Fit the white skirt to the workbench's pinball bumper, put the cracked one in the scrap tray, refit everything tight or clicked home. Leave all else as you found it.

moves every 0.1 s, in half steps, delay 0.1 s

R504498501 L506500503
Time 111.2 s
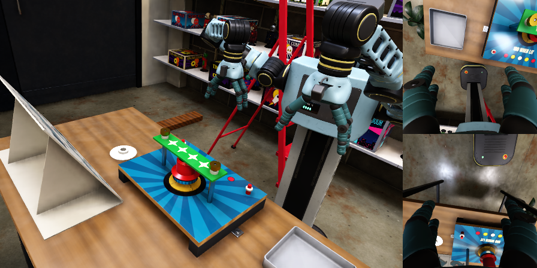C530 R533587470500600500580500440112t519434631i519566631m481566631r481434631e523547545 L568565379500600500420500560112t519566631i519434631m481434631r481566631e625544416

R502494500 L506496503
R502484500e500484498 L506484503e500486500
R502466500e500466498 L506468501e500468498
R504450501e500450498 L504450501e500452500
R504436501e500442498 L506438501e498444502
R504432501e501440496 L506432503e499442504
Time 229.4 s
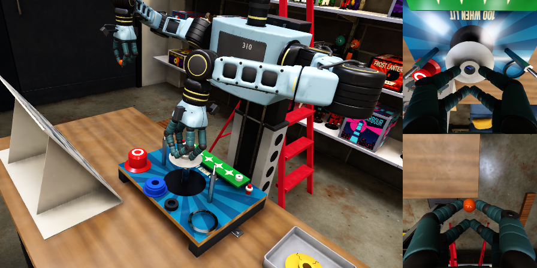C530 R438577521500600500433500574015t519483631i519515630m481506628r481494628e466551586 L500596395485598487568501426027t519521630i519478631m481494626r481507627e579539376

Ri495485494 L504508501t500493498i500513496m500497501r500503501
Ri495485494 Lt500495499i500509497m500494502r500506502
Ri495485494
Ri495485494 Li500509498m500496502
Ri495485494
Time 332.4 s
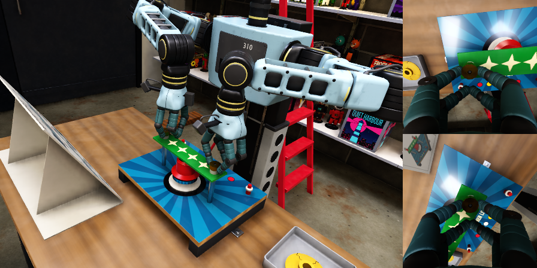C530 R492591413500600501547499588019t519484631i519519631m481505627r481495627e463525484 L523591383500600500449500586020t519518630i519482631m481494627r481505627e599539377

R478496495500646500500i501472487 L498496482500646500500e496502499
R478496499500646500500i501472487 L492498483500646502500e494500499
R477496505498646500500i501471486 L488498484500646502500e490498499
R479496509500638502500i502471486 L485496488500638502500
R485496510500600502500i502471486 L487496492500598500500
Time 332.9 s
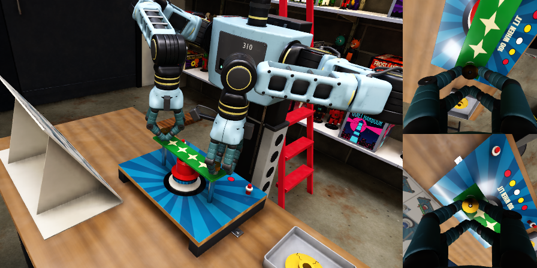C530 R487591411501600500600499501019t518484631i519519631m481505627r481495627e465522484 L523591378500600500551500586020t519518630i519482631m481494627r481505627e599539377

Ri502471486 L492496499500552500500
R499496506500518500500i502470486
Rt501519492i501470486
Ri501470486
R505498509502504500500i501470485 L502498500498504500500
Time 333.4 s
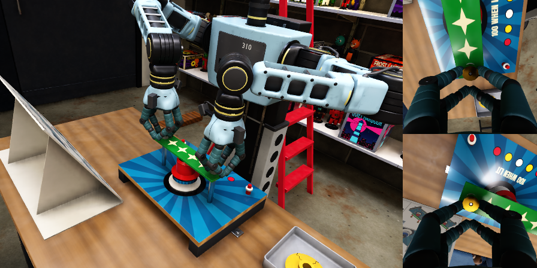C530 R485591411500600499591500458018t518485631i519519631m481505627r481495627e466520484 L521591377500600501583499556019t519519631i519483630m481494627r481505627e598540377

R501498510502526500500i501470485 L498498500498526500500
R498498512502546500500i501470485 L494498497500548500500
R498496512500544500500i501470486 L496498497500544500500
Ri501471486
Ri501471486 L500496500
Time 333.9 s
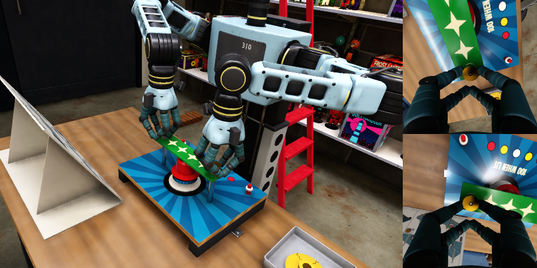C530 R484591411500600500581500441018t517485631i519519631m481505627r481495627e466519485 L521591377501600501592499539019t520519631i519484630m481494627r481505627e597540377

hold
hold
L496496501500526502500
L494498501500548502500
L494498501500546502500
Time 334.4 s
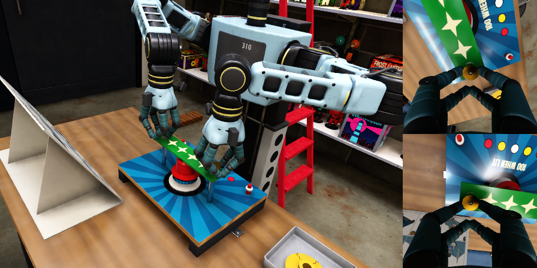C530 R483591411499600499579500438017t517485631i519519631m481505627r481495627e466518485 L520591376500600501595499532019t519519631i519484630m481494627r481505627e597540376

L496498501498526500500
L499496504
hold
hold
Lt499487495i501519492m500510495r500490495
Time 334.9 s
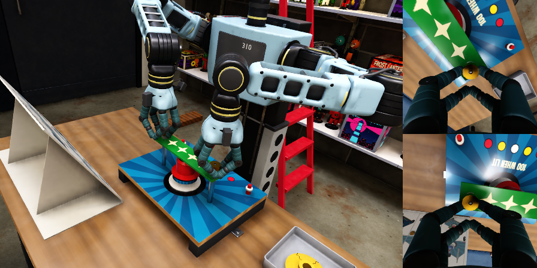C530 R483591411499600499579500438017t517485631i519518631m481505627r481495627e466518485 L520591376500600500599500512020t520519631i519483630m481494627r481505627e596540376

Lt500495499i500507498m500503499r500497499
Lt500501500i500499500m500499500r500501500
Lt500503500i500497500m500497500r500503500
Lt500504500i500495500m500495500r500505500
L503498506500492500500t499507500i500492500m500487502r500513502
L509498507500452500500i500494500m500486503r500514503
L517498510500406500500t499501500m500488503r500513503e512496502
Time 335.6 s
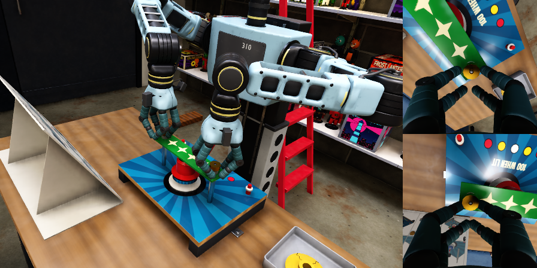C530 R483591411499600499579500438017t517485631i519518631m481505627r481495627e466518485 L519591376500600500599500515033t519526631i519477631m481486628r481514628e596540376

L520498515500370500500m500492502e518494502
R507498511 L520496519500358500500r500505501
L517496523498354500500m500497501r500503501
L513496526498354500500
L508498527500354500500
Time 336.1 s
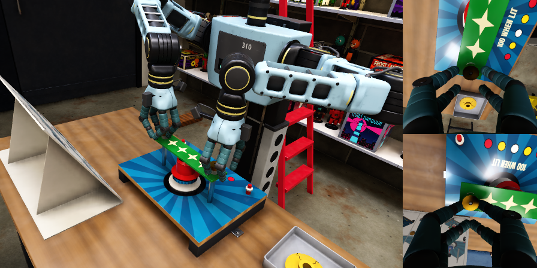C530 R483591411499600499579500438017t517485631i519518631m481505627r481495627e466518485 L523591378500600500546500589035t519526631i519475631m481475631r481525631e599539377

Ri499471485 L504498529500354502500e496494501
L498498528500354500500
Ri499471485 L494496527500354500500
Ri499471486 L489496525500354500500
Ri499471485 L487496522500362500500t500494500i500505500m500506500r500494500
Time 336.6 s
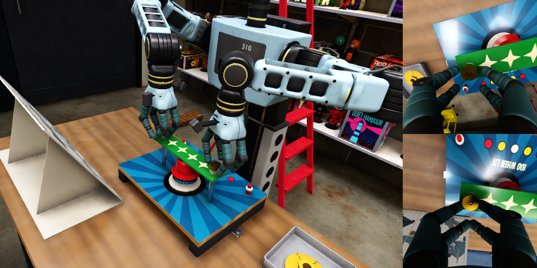C530 R483591411499600499579500438017t517485631i519518631m481505627r481495627e466518485 L523591383500600500443500582035t519526631i519475631m481475631r481525631e599539377

Ri498471485 L490498517500402500500t500488500i500511500m500512500r500488500
Ri498471485 L495496509500448500500i500511500m500511500
Ri498471485 L499496506t500497499i500506499m500506498r500494498
Ri498471485 L501498506498496500500t500494496i500515494m500512494r500488494
Ri498471485 L501498506t500487492i500525488m500520489r500481489
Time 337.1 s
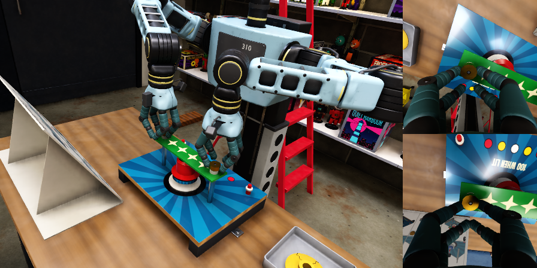C530 R483591411499600499579500438017t517485631i519518631m481505627r481495627e466518485 L521591385500600500409500541022t519517631i519480632m481486630r481514630e597538377

Ri498471485 Lt500486493i500526488m500519490r500481490
Ri498471485 Lt500483494i500527488m500515493r500485493
Ri498471485 L501496506500506500500t500484494r500487494
Ri498471485 L506496503500534500500i500527487e500496500
Ri498471485 L510496501500566500500
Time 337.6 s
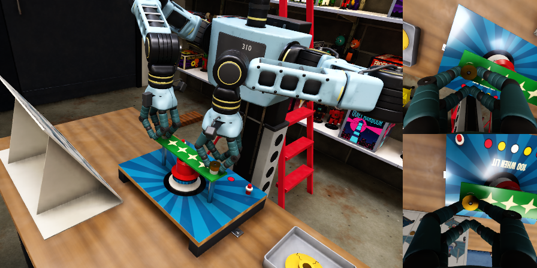C530 R483591411499600499579500438017t517485631i519518631m481505627r481495627e466518485 L521591385500600500409500542019t518516630i519481631m481495627r481506626e597538377

Ri497471485 L512496498500590502500
Ri497471485 L513496496500594502500
Ri497471485 L508496497500570502500
Ri497471485
Ri497471485
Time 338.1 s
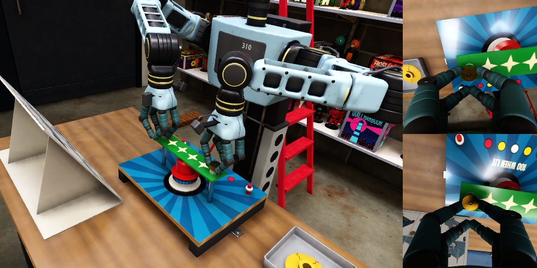C530 R483591411500600499579500438017t517485631i519518631m481505627r481495627e466518485 L522591383500600500445500584018t519516630i519482630m481495627r481506626e599539377

Ri497471485 L507496509
Ri497471485
Rt501514495i497477490m500489494r500511494 Lt499489496i500521492m500510495r500490495
Rt501505498i499492497m500496498r500504498 Lt500496499i500507498m500503499r500497499
Rt500499500i500501500m500501500r500499500 Lt500501500i500499500m500499500r500501500
Rt500497500i500503500m500503500r500497500 Lt500503500i500497500m500497500r500503500
Rt500496500i500504500m500505500r500495500 Lt500505500i500496500m500495500r500505500
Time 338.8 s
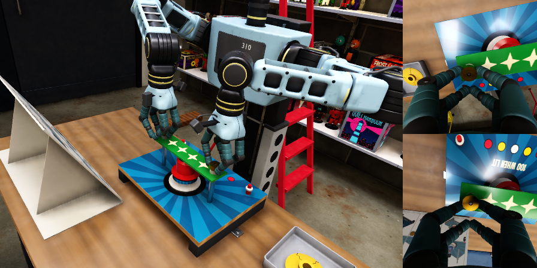C530 R484591411500600499578500438020t517483631i519520631m481506627r481494627e466518485 L522591383499600500447500585021t520516630i519480631m481494627r481507627e600539377

Rt501491499i500509499m500513502r500487502 Lt499509500i500494499m500487502r500513502
Ri500508500m500514503r500486503 Lt499507500i500494499m500485503r500514503
Rt501495500i500502500m500513503r500487503 Lt499504501i500497500m500487503r500512503
Li500501500m500492502r500508502
Rm500505501r500495501 Lm500495501
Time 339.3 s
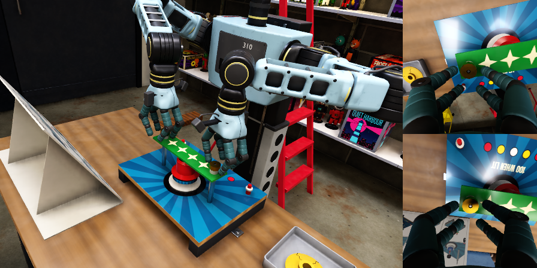C530 R484591412500600500579500438038t518474631i519528631m481520630r481480630e466518485 L523591383499600500447500585037t519526630i519472630m481480630r481520629e599539377

Rt501501500 Lr500503501
Ri500499500
hold
L502500502
hold
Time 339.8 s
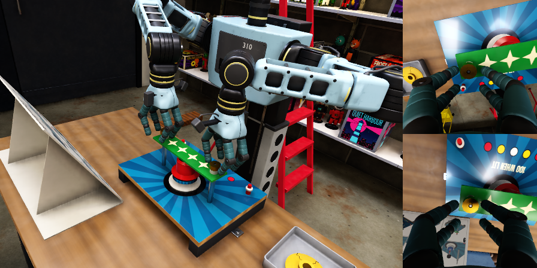C530 R484591412500600500579500438035t519474631i519526631m481525631r481475631e466518485 L523591383499600500447500585036t518526631i519474631m481475631r481525631e599539377

hold
hold
R506498501500468500500
R508498497500440500500t500506500i500494500m500495500r500505500
R508498497500442500500t500512500i500488500m500489500r500511500
R504500501500466500500t500506500i500494500m500494500r500506500
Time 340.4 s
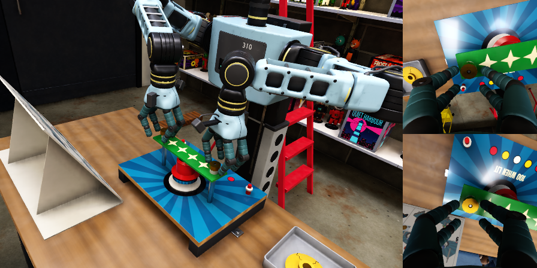C530 R485591411500600500590500456029t519477631i519523631m481523631r481477631e466519484 L523591383499600500447500585036t518526631i519474631m481475631r481525631e600539377

Rt500503498i500493497m500493498r500507498
R501500504t500509496i500483493m500487494r500513494
Rt500516493i500473488m500478489r500522489
hold
Rt500518493i500473488m500486494r500514494
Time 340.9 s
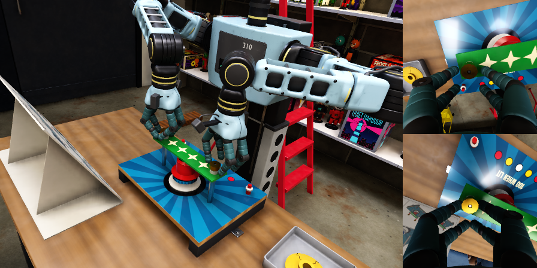C530 R486591411500600500593500464021t519482630i519519630m481506625r481494625e466520484 L523591383499600500447500585036t518526631i519474631m481475631r481525631e600539377

Ri500473488m500488495r500512495
hold
R499498504500506500500t500511497i500481493m500496499r500504499
R495498505500528500500t500507498i500487496m500502501r500498501
R493498507500554500500
R490498511500574500500
R490498511500578500500t500509497i500484494m500497498r500503498
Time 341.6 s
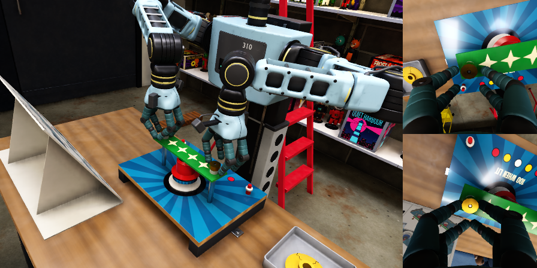C530 R485591412500600500587500452021t519482630i519520631m481507627r481493627e466519484 L523591383499600500447500585036t518526631i519474631m481475631r481525631e600539377

R493498509500556500500t500511496i500482493m500494497r500506497
R495498507500530500500t500512496i500479492m500492496r500508496
Rt500513495i500479491
R499498504t500514495i500476490m500490495r500510495
Rt500516494i500474488m500488494r500512494
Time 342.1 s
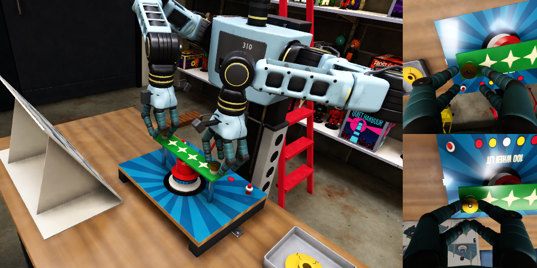C530 R484591413500600500564500423019t518483630i519519631m481506626r481494626e466517485 L523591383499600500447500585036t518526631i519474631m481475631r481525631e600539377

R499498504500502500500i500473487m500488493
R497498506500514500500
R497498506500526500500e506490501
R497498506498526500500
hold
hold
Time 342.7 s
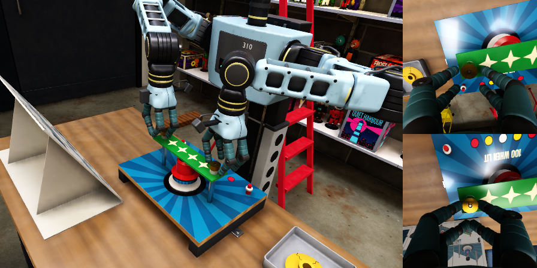C530 R483591413500600500556500417019t518483630i519518631m481506626r481494626e467516486 L523591383499600500447500585036t518526631i519474631m481475631r481525631e600539377

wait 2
Rt501508497i500486495m500494497r500506497
Rt500501500i500501500m500499500r500499500
Rt500498500i500502500m500502500r500498500
Rt500496500i500504500m500504500r500496500
Rt500492500i500506500m500511502r500489502
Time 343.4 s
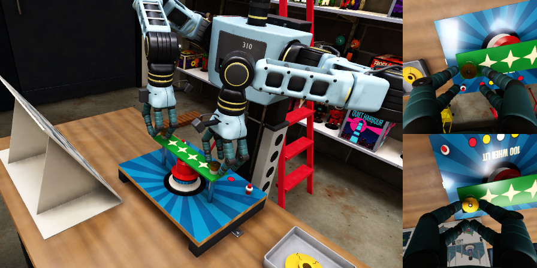C530 R483591413500600500554500416024t517481630i519521631m481507627r481492627e467516486 L523591383499600500447500585036t518526631i519474631m481475631r481525631e600539377

Rt501492500i500507500m500514503r500487503
Rt501496500i500503500m500513503r500487503
Rm500510503r500491503
Rt500501501i500499500r500494502
Rm500504501
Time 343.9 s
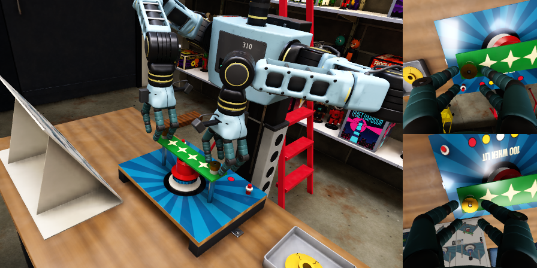C530 R483591413500600500554500416036t518474630i519527631m481523630r481478630e467516486 L523591383499600500447500585036t518526631i519474631m481475631r481525631e600539377

Rr500498500
R499500504
Rr500499500
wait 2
R500490502t500494500i500505500m500506500r500494500 L500488502t500506500i500494500m500493500r500507500
R501478504500498500500t500482500i500517500m500518500r500482500 L502478502t500517500i500483500m500482500r500518500
R501464508500490500500 L506466501
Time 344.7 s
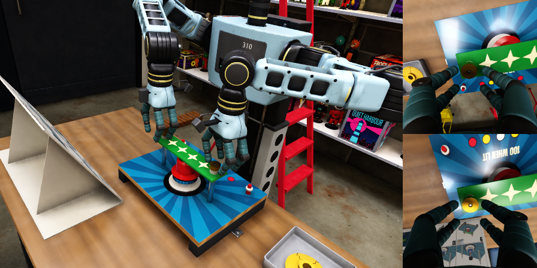C530 R483590413500600500554500416040t518472632i519528631m481528631r481472631e467516486 L523590383499600500447500585041t518529631i519472631m481472631r481528631e600539377

R500458514500474500500 L514458498500498500500t500511500i500488500m500488500
R497462524500444500500 L534456486500494500500
R495472536500412500500m500502500 L556456473500488498500
R494480546500388500500 L580458462500484498500
R493482552502376500500 L593456456500482498500
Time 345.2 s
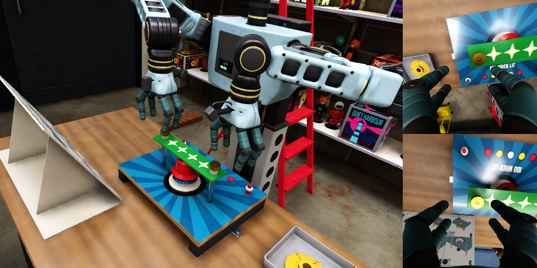C530 R483583417500600499580500440069t518457631i519543631m481543631r481457631e464513490 L530582380499600500444499583069t518543631i519458631m481458631r481543631e604538378

R493482554502372500500 L599456453500482500500
R493482554502370500500 L597458455500484498500
R493484554500370500500 L582466463498486498500
R493484552500370500500 L560474472498488498500
R493484552500370500500 L534484484
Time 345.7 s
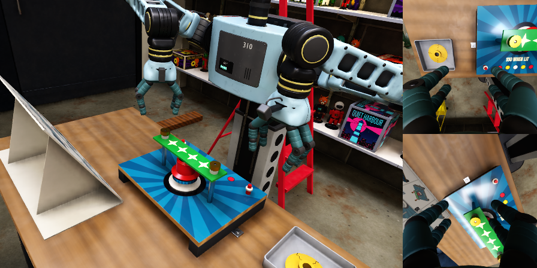C530 R481579428500600499595500531069t518457631i519543631m481543631r481457631e456515499 L549574370499600500434499575069t518543631i519457631m481457631r481543631e620541384

R493482554502370500500
R493482554502370500500e476512539
R493482554502370500500e478512539
R493482552502370500500e480512540
R495482552502370500500
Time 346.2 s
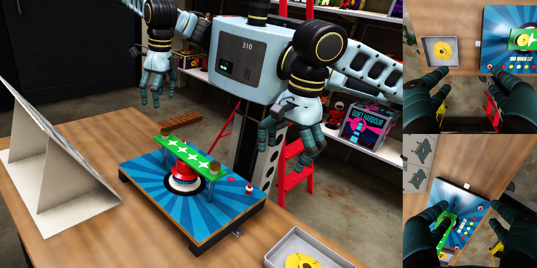C530 R480576439500600500528500596069t518457631i519543631m481543631r481457631e450518508 L552572369500600500432500574069t518543631i519457631m481457631r481543631e623541386

R493484552500372500500
R493484550500376500500
R494488544500396500500
R495490534502422500500
R499494520502454500500
